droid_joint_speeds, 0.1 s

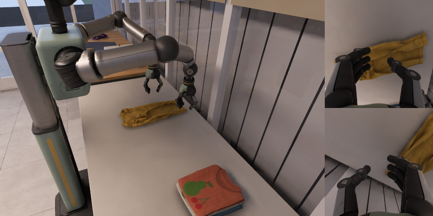R joints 105 21 -123 78 -63 20 19, 622 -164 115, 0 4 -100, -62 78 3, 39, tips 0 -29 145, 23 28 147, 0 28 147, -23 28 147. L joints 103 22 -112 100 -69 10 -37, 515 83 123, -1 -4 -100, 91 -41 1, 40, tips 0 30 145, 23 -28 147, 0 -28 147, -23 -28 147. Torso joints 740. Base. Camera 82 -1010 754, 35 76 -55, 91 -41 1

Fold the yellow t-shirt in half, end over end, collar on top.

[-0.03, -0.13, -0.04, -0.14, 0.17, 0.14, -0.59, 0.69, 0.000, 0.000, 0.000, 0.000, 0.000, 0.000, 0.000, 0.000, 0.000, 0.000, 0.000, 0.000, -0.09, -0.20, -0.05, -0.60, 0.00, 0.23, -0.05, 0.68, 0.000, 0.000, 0.000, 0.000, 0.000, 0.000, 0.000, 0.000, 0.000, 0.000, 0.000, 0.000, 0.002, 0.000, 0.000, 0.00]
